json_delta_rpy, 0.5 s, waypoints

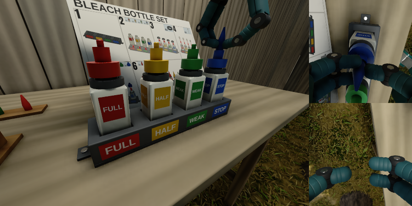R 358 -319 174, 1 1 -100, 94 34 1, 20, tips 0 -19 129, 12 18 131, -12 18 131. L 451 -141 153, 5 4 -100, -86 -51 -6, 2, tips 0 12 128, 12 -7 129, -12 -8 129. Base. Head 0 25. Camera 188 0 147, 91 0 -41, 0 -100 0

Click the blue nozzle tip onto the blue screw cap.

{"right": {"position": {"x": 0.8, "y": -0.4, "z": -0.2}, "thumb": {"thumb_x": 0.0, "thumb_y": 0.1, "thumb_z": 0.0}, "index": {"index_x": 0.0, "index_y": 0.1, "index_z": -0.1}, "middle": {"middle_x": 0.0, "middle_y": 0.1, "middle_z": -0.1}}, "left": {"position": {"x": -0.2, "y": 0.2, "z": 5.4}, "rotation": {"roll": 0.2, "pitch": 0.2, "yaw": -0.1}, "grip": 0.00, "thumb": {"thumb_x": 0.0, "thumb_y": -8.2, "thumb_z": -4.0}, "index": {"index_x": 0.0, "index_y": 6.8, "index_z": -2.8}, "middle": {"middle_x": 0.0, "middle_y": 6.9, "middle_z": -2.7}}}
